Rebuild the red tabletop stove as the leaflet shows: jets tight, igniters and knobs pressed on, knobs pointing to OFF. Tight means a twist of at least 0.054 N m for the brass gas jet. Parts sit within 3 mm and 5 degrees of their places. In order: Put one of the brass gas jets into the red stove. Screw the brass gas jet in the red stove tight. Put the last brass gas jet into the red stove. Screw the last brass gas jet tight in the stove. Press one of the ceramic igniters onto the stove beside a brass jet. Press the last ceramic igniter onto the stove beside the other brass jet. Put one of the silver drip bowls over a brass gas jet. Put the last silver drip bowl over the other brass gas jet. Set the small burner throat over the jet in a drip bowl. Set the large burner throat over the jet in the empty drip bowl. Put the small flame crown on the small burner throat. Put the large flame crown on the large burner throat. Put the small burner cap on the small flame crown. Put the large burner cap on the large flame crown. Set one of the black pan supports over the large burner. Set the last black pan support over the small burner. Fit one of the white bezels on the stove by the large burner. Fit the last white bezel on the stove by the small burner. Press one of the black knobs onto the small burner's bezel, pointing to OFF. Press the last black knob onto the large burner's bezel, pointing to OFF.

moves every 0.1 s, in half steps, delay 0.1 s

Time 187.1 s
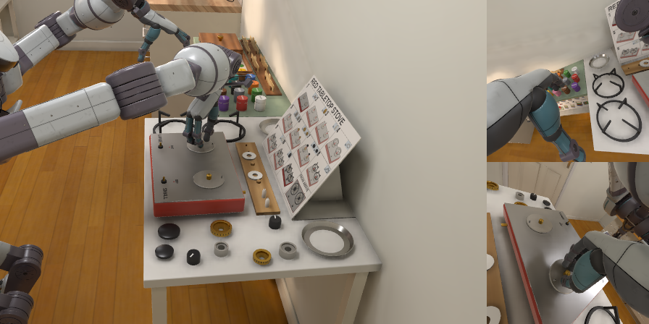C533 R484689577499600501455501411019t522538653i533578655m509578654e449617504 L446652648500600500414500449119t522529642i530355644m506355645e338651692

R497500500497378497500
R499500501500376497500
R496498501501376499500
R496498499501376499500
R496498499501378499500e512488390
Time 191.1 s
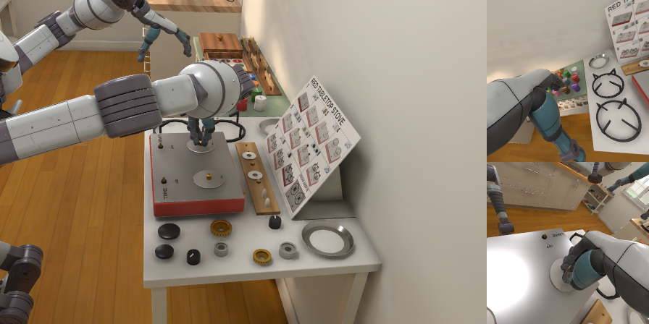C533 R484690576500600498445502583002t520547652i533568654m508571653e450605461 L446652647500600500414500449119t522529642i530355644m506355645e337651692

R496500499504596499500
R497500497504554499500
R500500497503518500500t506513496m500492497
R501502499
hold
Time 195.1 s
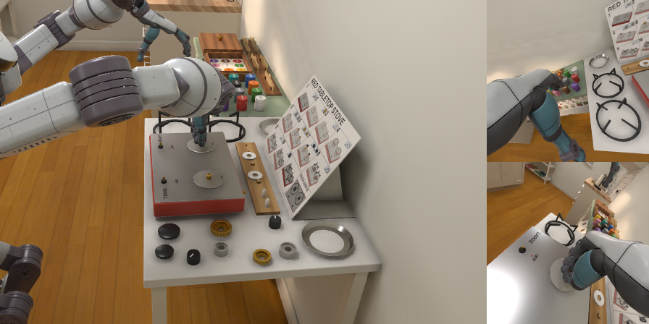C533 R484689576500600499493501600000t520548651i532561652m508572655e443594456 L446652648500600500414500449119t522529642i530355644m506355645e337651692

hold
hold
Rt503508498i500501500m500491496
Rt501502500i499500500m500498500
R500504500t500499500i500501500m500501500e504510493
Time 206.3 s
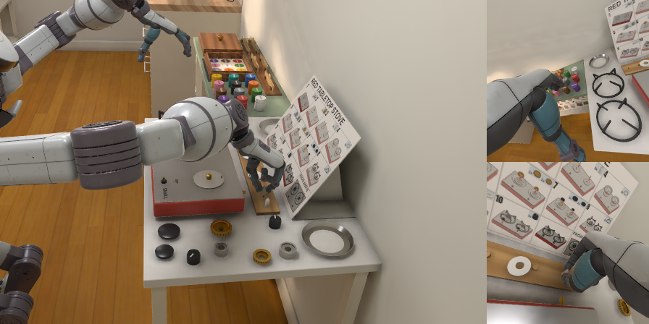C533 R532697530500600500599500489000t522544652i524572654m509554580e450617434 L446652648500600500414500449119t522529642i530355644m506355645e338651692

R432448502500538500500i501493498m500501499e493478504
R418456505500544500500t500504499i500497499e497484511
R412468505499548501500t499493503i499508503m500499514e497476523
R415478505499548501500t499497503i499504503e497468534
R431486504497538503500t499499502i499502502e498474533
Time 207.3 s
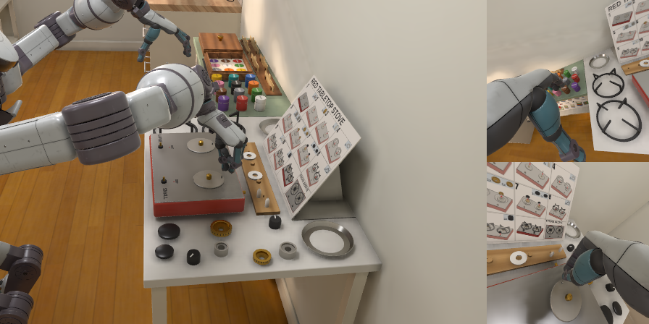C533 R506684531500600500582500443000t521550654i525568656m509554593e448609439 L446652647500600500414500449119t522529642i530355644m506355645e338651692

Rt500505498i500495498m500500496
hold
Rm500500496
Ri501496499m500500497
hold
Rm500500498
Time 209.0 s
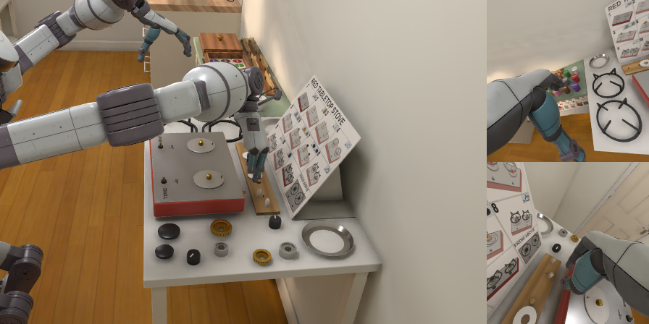C533 R527688531500600501505501400012t521535653i523581655m509554593e455618472 L446653648500600500414500449119t522529642i530355644m506355645e338651692

R516514499499520499500
R506508497499508499500
hold
hold
hold
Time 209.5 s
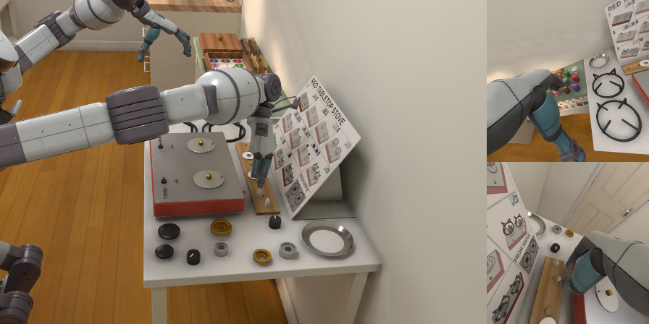C533 R530690530500600500492500400012t521535653i523581655m509554593e456621476 L446652647500600500414500449119t522529642i530355644m506355645e337651692

hold
hold
R500514503
R499528504
R499540504
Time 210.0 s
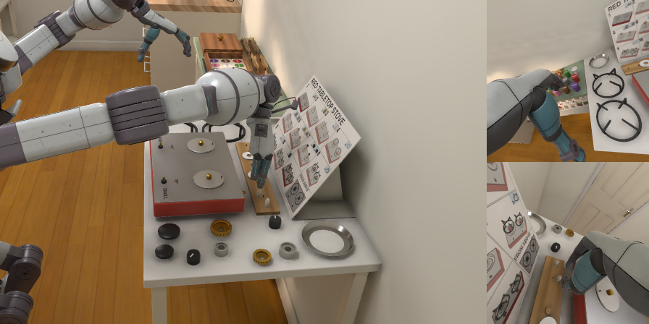C533 R530693531500600500492500400012t521535653i523581655m509554593e456622476 L446652648500600500414500449119t522529642i530355644m506355645e337651692

R500542503
R500538503
R499532501
R500526500
R500518500
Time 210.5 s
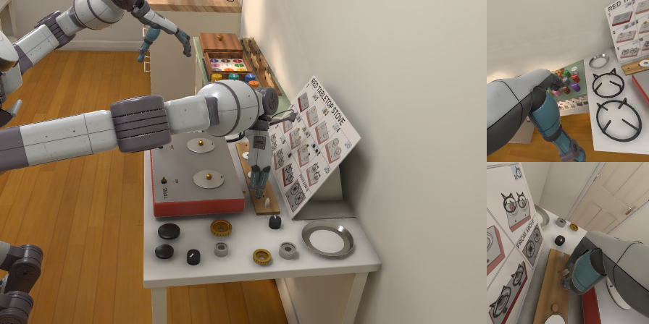C533 R530703531500600500492500400012t521535653i523581655m509554593e458627477 L446652648500600500414500449119t522529642i530355644m506355645e337651692

R500510500
hold
hold
R500498500t500503500i500499500
R500496500t501504499i501496499m500500499
Rt501508498i501491498m500500496
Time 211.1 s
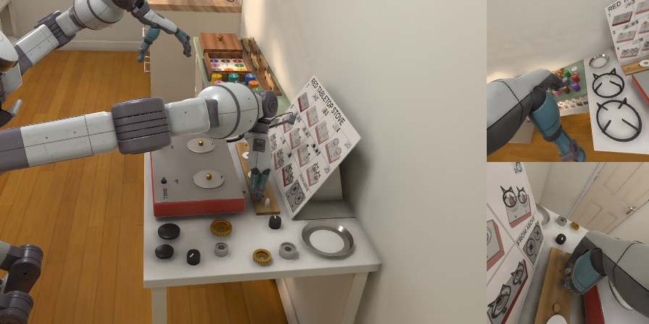C533 R530703531500600500492500400011t521536653i523580655m509554593e458627477 L446652648500600500414500449119t522529642i530355644m506355645e337651692

R499498499t501510497i502489497
Rt500497501i500503501m500500502
Rt499493502i499506502
Rt500498501i500501501m500500502
Rt501507499i501492498m500500496
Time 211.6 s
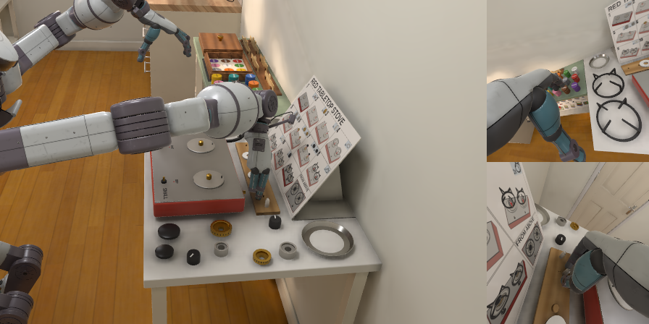C533 R529703531500600500492500400008t521537653i524578655m509554593e458627476 L446652648500600500414500449119t522529642i530355644m506355645e337651692

Rt500501500i500499500m500500501
Rt500502501i500500501m500500502
Rt499498501i499503501
Rt500505499i500495499m500500498
Rt500501500i500499500m500501500
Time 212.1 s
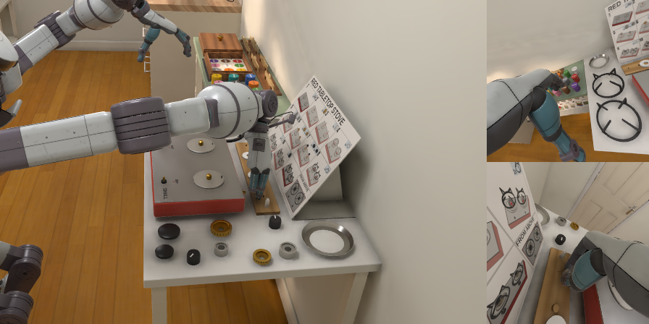C533 R529703531500600500492500400003t522541653i524575655m509554593e458627476 L446652648500600500414500449119t522529642i530355644m506355645e337651692

Rt500504500i501497500m500500501
Rt500501500i500501500m500500501
Rt500505498i500495498m500500498
Rt501509497i501491497m500499496
Rm500499496
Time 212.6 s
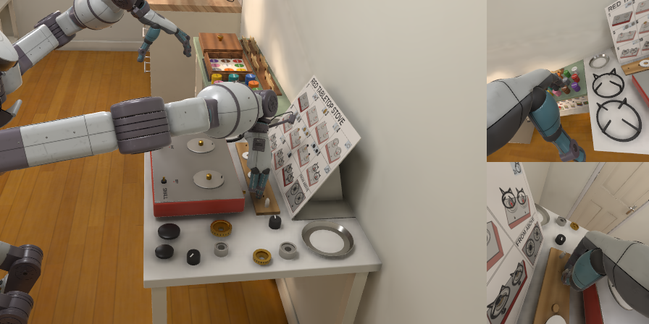C533 R529703531500600500492500400000t522544652i524572654m509554591e458627476 L446652648500600500414500449119t522529642i530355644m506355645e337651692

Rm500500496
R500498500t501509498i502491498m500500496
R500486500m500500496
R499472501500498500500m500500496
R490454501500488500500t501510497i501490496m500500496
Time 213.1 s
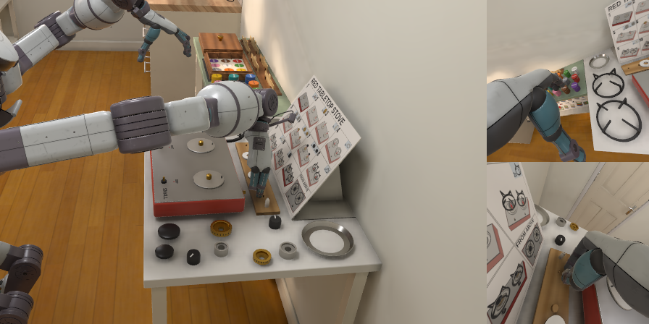C533 R529700531500600500493500400000t522544653i525571655m509554585e457626476 L446652648500600500414500449119t522529642i530355644m506355645e337651692

R476444501500476500500
R453436501500456500500i501490497m500500496e477428442
R436436501501436501500
R424444502501426501500
R421458502501424501500m500502499
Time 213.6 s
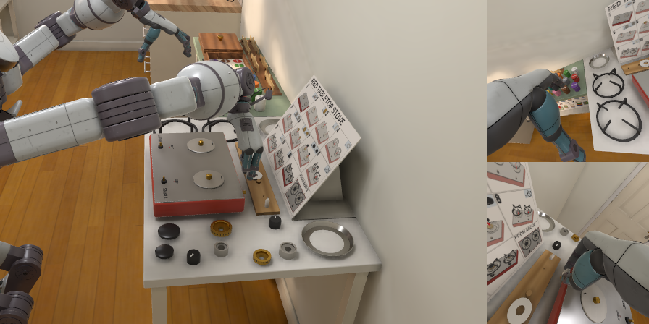C533 R519686532500600500531500405000t521545653i524571655m509554580e453612465 L446653648500600500414500449119t522529642i530355644m506355645e338651692

R426480502500428503500
R436496504501436501500e475474426
R456512504501456501500e486492449
R476518501501476501500e496504473
R492518500
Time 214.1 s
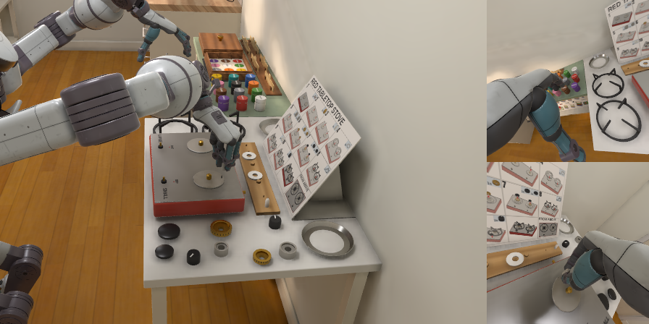C533 R502684533501600500576499436000t521545653i524571655m509556579e446604444 L446652647500600500414500449119t522529642i530355644m506355645e338651692

R500508500501498501500
hold
R500500500
hold
hold
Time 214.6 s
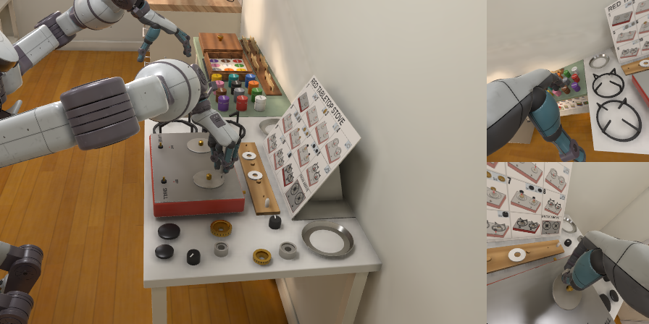C533 R502685533500600501577500436000t521545653i524571655m509556579e446604443 L446652648500600500414500449119t522529642i530355644m506355645e338651692

hold
R499502499496500496500t502512497i502488496
R496504499494500491500i502487495
R497506500493500490500
R497508500493500493500t502513496
R497510500496498496500
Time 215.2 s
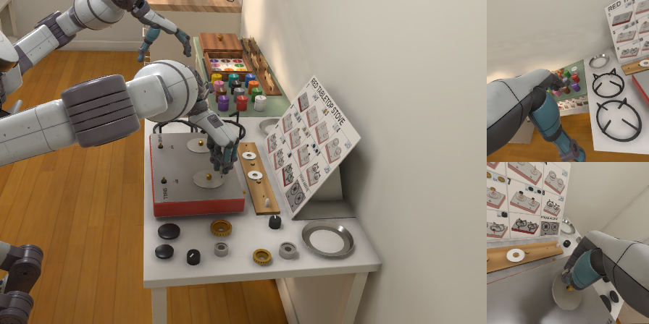C533 R502686532505600497577495436000t521544653i524571654m509556579e446603445 L446652648500600500414500449119t522529642i530355644m506355645e338651692

R500510500
R501508499
hold
hold
hold
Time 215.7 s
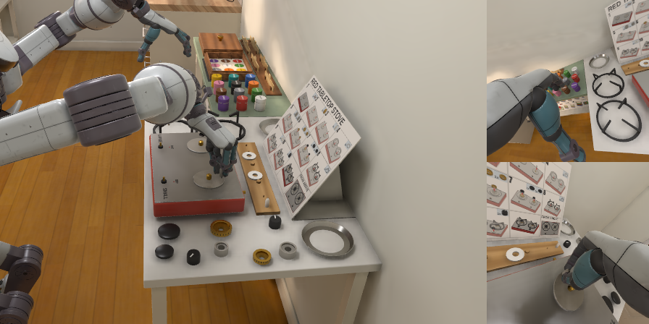C533 R502688532507600495577492437000t521544653i524571654m509556579e447604446 L446652648500600500414500449119t522529642i530355644m506355645e338651692

R500508500t503521493i503480493
R500516500t504527489i505474489
R500520500
R499518501t504527489i505472488
R500518500t505526490
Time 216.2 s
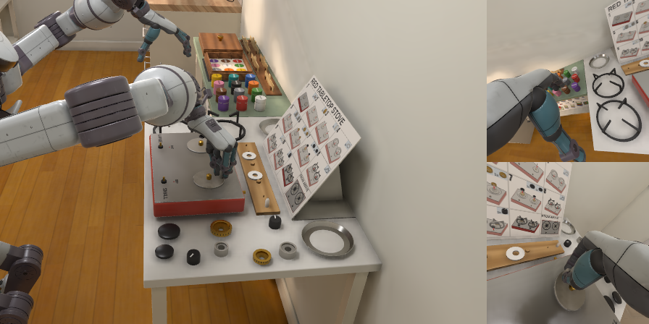C533 R502689532507600495577492437000t521546652i524571655m509556579e447605446 L446652648500600500414500449119t522529642i530355644m506355645e338651692

R500516500
R500508500
R501502501
R501496501
R501492501
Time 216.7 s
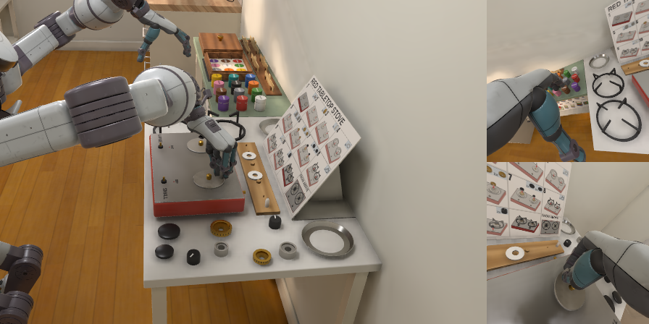C533 R502689532507600495577492437000t521546652i526571655m509556579e447605446 L446652648500600500414500449119t522529642i530355644m506355645e338651692

hold
hold
Rt504520493i502478491
R500492503t501507498i500492498
Rt500499500i500501500
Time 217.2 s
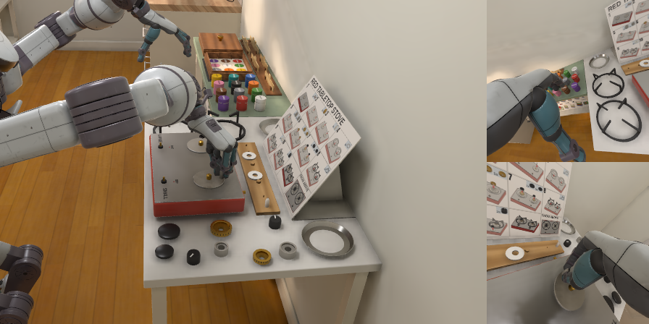C533 R502689532506600495577492437000t521545653i526572655m509556579e447605446 L446652648500600500414500449119t522529642i530355644m506355645e338651692

hold
Rt501500500
Rt501500500i500500499
Rt500497500i500502500
Rt500493500i499506500m500499504
Rt500493500i498506500m500500507
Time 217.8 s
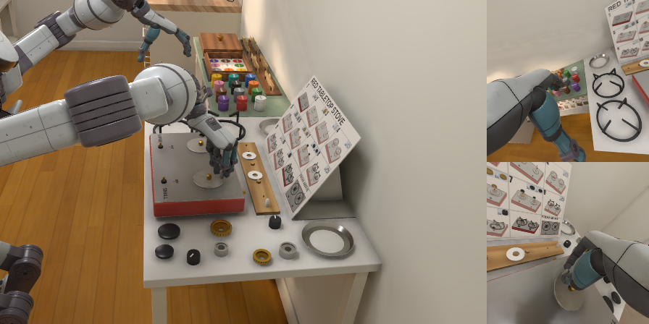C533 R502688532507600495577492437003t521543653i526575655m509556579e447604446 L446652648500600500414500449119t522529642i530355644m506355645e338651692

Ri497503499m500500507
Rm500500507
Ri499500500m500500503
Rm500500503
Rm500500503
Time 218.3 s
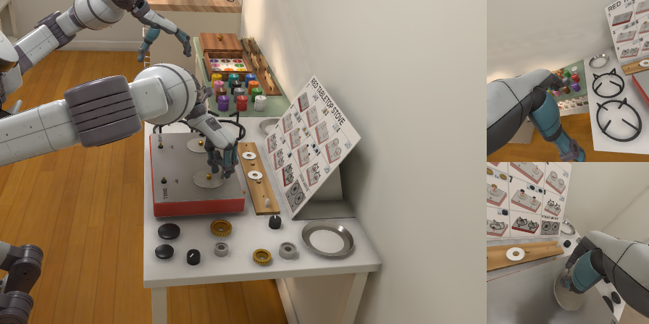C533 R502688532507600495577492437010t521537653i523580655m509555589e447604446 L446652648500600500414500449119t522529642i530355644m506355645e338651692

R499496499
R500482500
R501466499t500499500i500501500m500499502
R509452497500498500500e494494486
R521452493500490500500e499510473
R554472481501476504500e500524455
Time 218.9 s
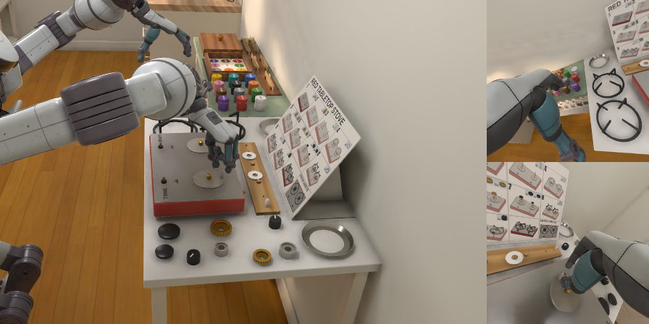C533 R503680532507600496578492438011t521536653i523580655m509554593e446603442 L446652648500600500414500449119t522529642i530355644m506355645e338651692

R584498468503464506500e506550438
R598520463503458506500e511572431
R598536463504458504500
R591542467504460504500
R581542471503464503500
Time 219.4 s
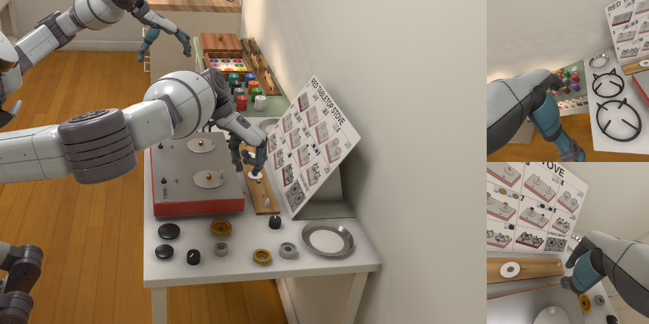C533 R525683524502600499594498467011t521536653i523581655m509554593e448618428 L446652647500600500414500449119t522529642i530355644m506355645e338651692

R557538478503474503500
R533530488503486500500
R516516496501494499500
R504508499501496499500
hold
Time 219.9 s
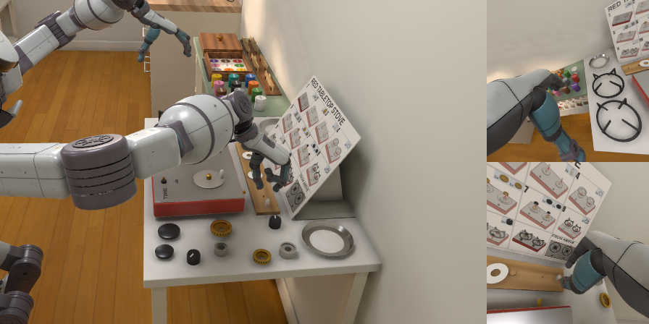C533 R536690520500600500599500483011t521536653i523581655m509554593e449624425 L446652648500600500414500449119t522529642i530355644m506355645e338651692

hold
hold
hold
hold
R500514500
R501528499
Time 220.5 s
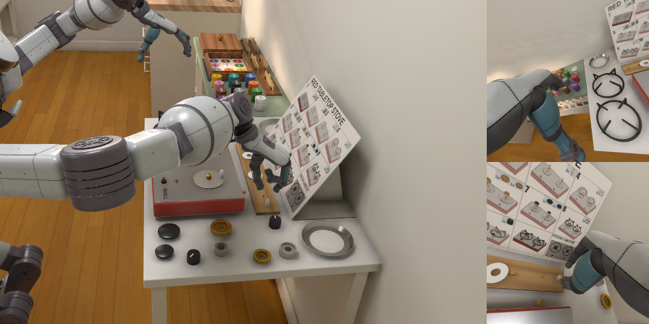C533 R535690520500600500599500484011t521536653i523581655m509554593e449624425 L446652648500600500414500449119t522529642i530355644m506355645e338651692

R501540499
R501542499
R500542500
R500534500
R500526500e503506503
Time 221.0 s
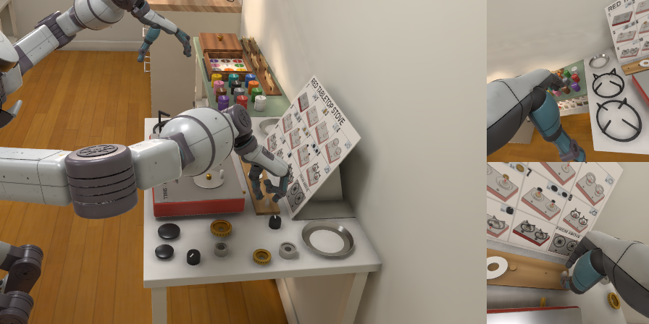C533 R536700519500600500599500484011t521536653i523581655m509554593e450629425 L446652648500600500414500449119t522529642i530355644m506355645e338651692

R499520499e500500500
Re500500500
R500504500
hold
hold
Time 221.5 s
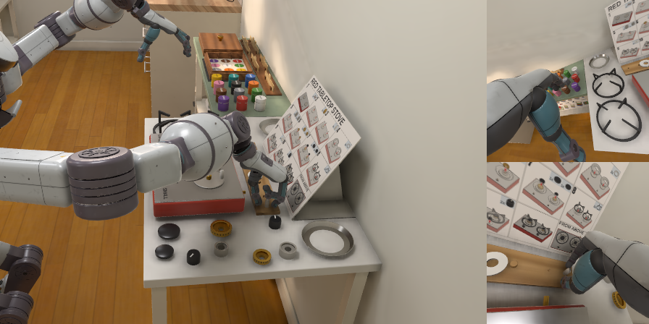C533 R536703519501600500599499484011t521536653i523581655m509554593e450629425 L446652648500600500414500449119t522529642i530355644m506355645e338651692

R501500499i500499500
R501496499t501504499i501496499m500500498
Rt501508498i501492498m500499496
R500496500t501511497i501489497
Rt501508498i501492498m500500496
Rt499493502i499506502m500501503
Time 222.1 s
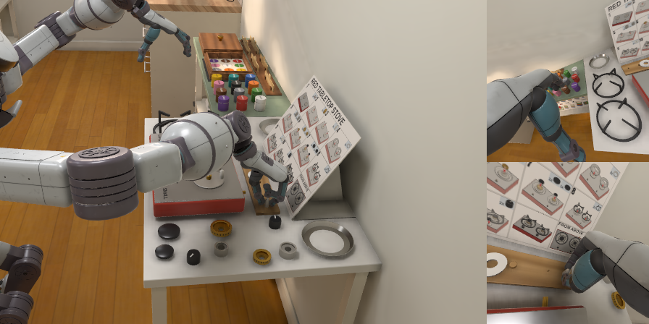C533 R536703519500600500599500484000t522543651i524572653m509553589e450629425 L446652648500600500414500449119t522529642i530355644m506355645e338651692

Rt500497501i500503501m500501503
Rt500502500i500498500m500500499
Rt501510498i502490497m500500496
Rt499498501i499503501m499500502
Rt499497501i499504501
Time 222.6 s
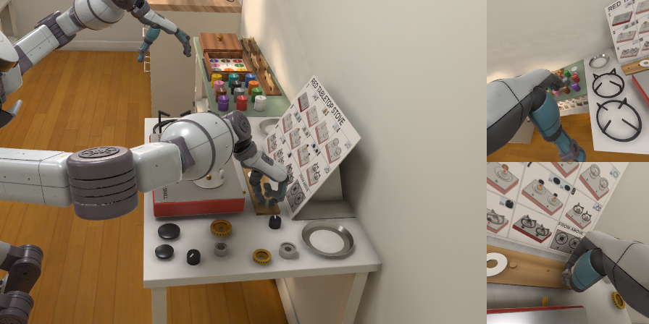C533 R536703519500600500599500484000t522543652i525573654m509554589e450629425 L446652648500600500414500449119t522529642i530355644m506355645e338651692

Rt500501500i500499500m500500502
Rt501508498i501491498m500500496
Rt501510497i502490497
Rt500498501i500503501m500500503
Rt500502500i500499500m500500503
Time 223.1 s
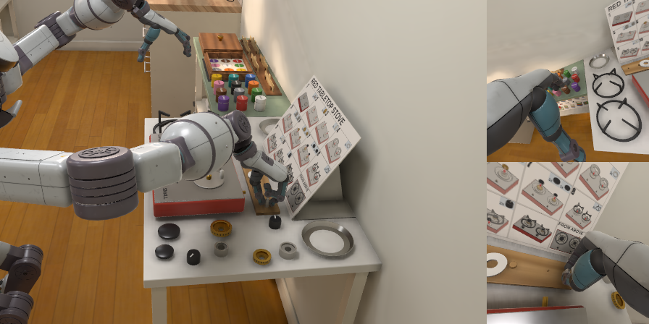C533 R536703519500600500599500484000t522544652i525572654m508554589e450629425 L446652648500600500414500449119t522529642i530355644m506355645e338651692

Rt500506499i500495499m500500498
Rt501509497i501491497
Rm500500496
R500498500t501509497i502491497m500500496
R500486500t501509498m500500496
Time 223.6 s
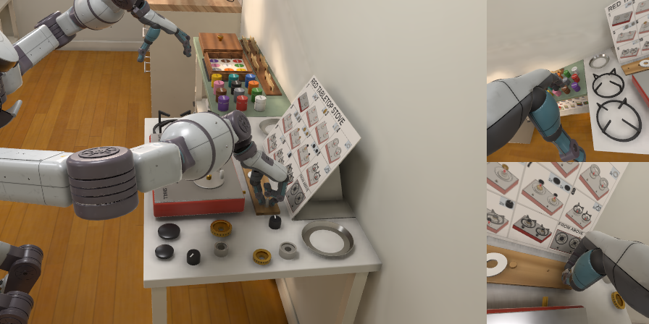C533 R536703519500600500599500484000t522545652i524572654m508554586e450629425 L446652648500600500414500449119t522529642i530355644m506355645e338651692

R496472504500502500500m500500496
R486460520500506500500m500500496
R473456538500510500500
R458456560500514500500m500501497
R447464574499518501500
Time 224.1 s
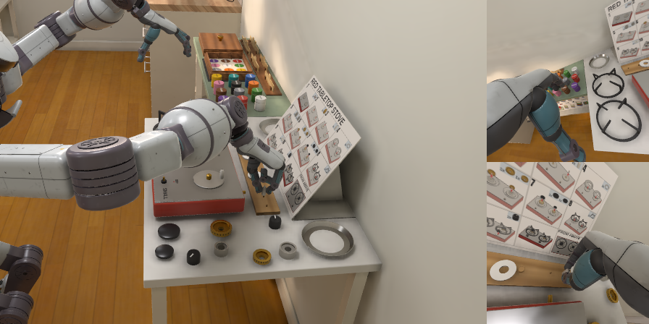C533 R532694525500600501598500478000t522545652i525572654m509554581e450625428 L446652647500600500414500449119t522529642i530355644m506355645e338651692

R441468580499520501500e511462574
R441472583500522500500
R440476584500522500500
R438480583499520501500
R438482583499520501500
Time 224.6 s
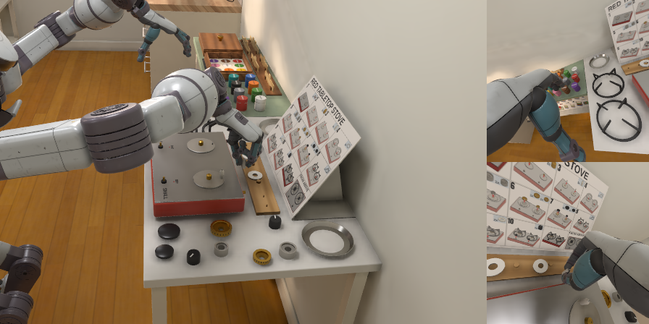C533 R516687546500600501592500460000t522545652i525572654m509555579e453618446 L446652648500600500414500449119t522529642i530355644m506355645e338651692

R440484584499522501500
R438488586499522501500e501484598
R440490584499520501500e496484599
R443494579499520499500
R447500572500518500500
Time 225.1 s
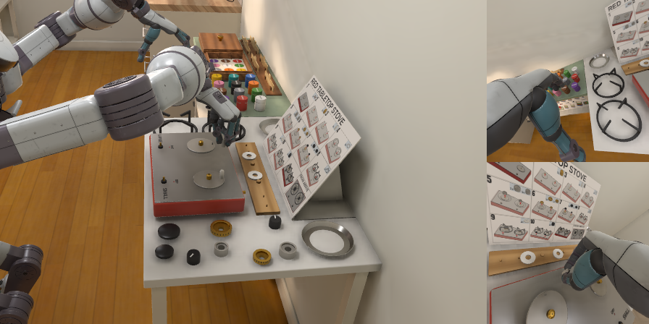C533 R499683570501600500581500442000t522545652i525572654m509555579e453613474 L446652648500600500414500449119t522529642i530355644m506355645e338651692

R461508552500512500500
R479512529499508501500
R493510513
hold
R499500501
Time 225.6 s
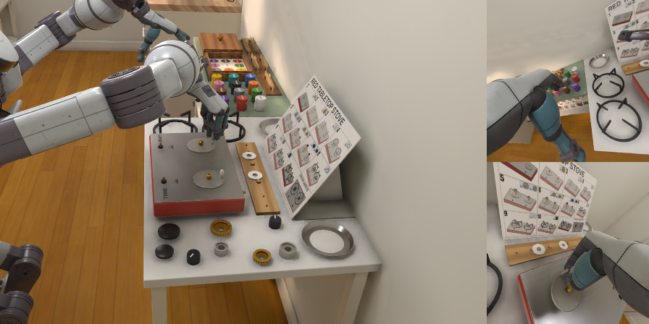C533 R493685578500600500577500436000t522545652i525572654m509555579e453614484 L446652648500600500414500449119t522529642i530355644m506355645e338651692

hold
hold
hold
hold
R497508500499500499500t502511497i501490497m500501499
R496514501496500499500
